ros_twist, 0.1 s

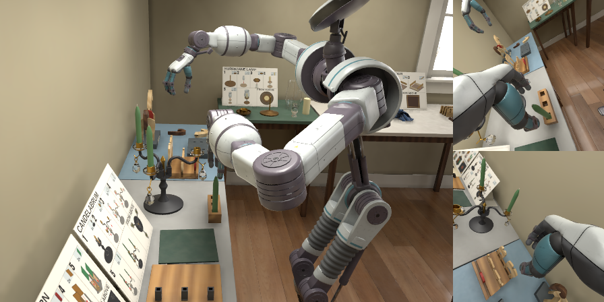R 623 -490 1171, -1 1 -100, 85 53 0, 50, tips 21 23 153, 30 93 154, 6 93 155. L 467 7 1003, 0 0 -100, -17 99 -1, 78, tips 21 -9 153, 33 -107 155, 9 -107 155. Base. Camera 564 1438 1653, -8 -92 -37, -100 7 4

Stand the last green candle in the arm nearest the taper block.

right_twist: {linear: {x: 0.000, y: 0.000, z: 0.000}, angular: {x: 0.00, y: 0.00, z: 0.00}}
right_gripper: {position: 0.050}
right_thumb: {thumb_x: 0.000, thumb_y: 0.000, thumb_z: 0.000}
right_index: {index_x: 0.000, index_y: 0.000, index_z: 0.000}
right_middle: {middle_x: 0.000, middle_y: 0.000, middle_z: 0.000}
left_twist: {linear: {x: 0.009, y: 0.002, z: -0.107}, angular: {x: 0.00, y: 0.00, z: 0.00}}
left_gripper: {position: 0.066}
left_thumb: {thumb_x: 0.000, thumb_y: -0.032, thumb_z: 0.000}
left_index: {index_x: 0.000, index_y: 0.036, index_z: 0.000}
left_middle: {middle_x: 0.000, middle_y: 0.037, middle_z: 0.000}
cmd_vel: {linear: {x: 0.000, y: 0.000}, angular: {z: 0.00}}
